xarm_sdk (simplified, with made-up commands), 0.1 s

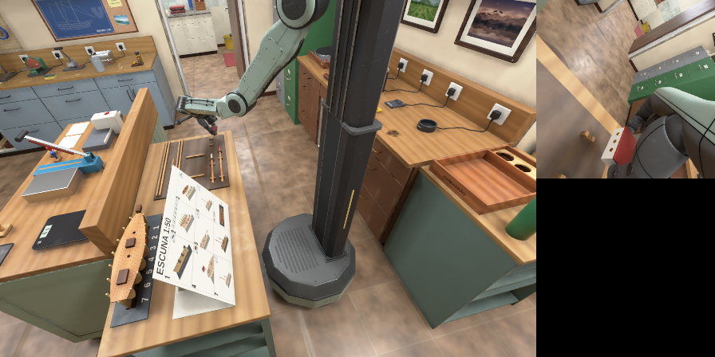R 399 -514 81, -41 8 -91, -18 -98 0, 30, tips 19 22 148, 20 89 150, 8 53 76, -14 51 68. Base. Camera 373 736 796, -15 -72 -68, -96 27 -7
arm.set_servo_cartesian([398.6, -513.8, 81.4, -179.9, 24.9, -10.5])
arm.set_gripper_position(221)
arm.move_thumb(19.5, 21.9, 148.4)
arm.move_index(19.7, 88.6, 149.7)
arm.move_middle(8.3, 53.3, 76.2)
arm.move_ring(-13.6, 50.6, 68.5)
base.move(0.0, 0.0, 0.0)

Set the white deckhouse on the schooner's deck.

arm.set_servo_cartesian([398.9, -512.5, 81.2, -180.0, 25.0, -10.6])
arm.set_gripper_position(112)
arm.move_thumb(20.2, 36.1, 145.7)
arm.move_index(21.7, 72.9, 146.8)
arm.move_middle(8.3, 53.4, 76.1)
arm.move_ring(-13.6, 50.6, 68.3)
